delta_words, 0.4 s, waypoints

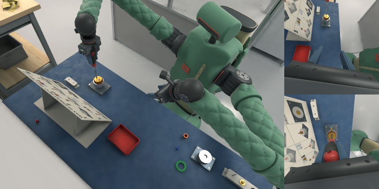R -202 672 664, 0 100 0, 48 0 88, 32. L 113 629 449, -45 75 49, 73 0 68, 58. Base. Camera 900, 7 82 56, 100 -8 0

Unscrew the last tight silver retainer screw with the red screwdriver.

R down 3 ccw 47 close 32 L right 0 tipaway 0 B500500500
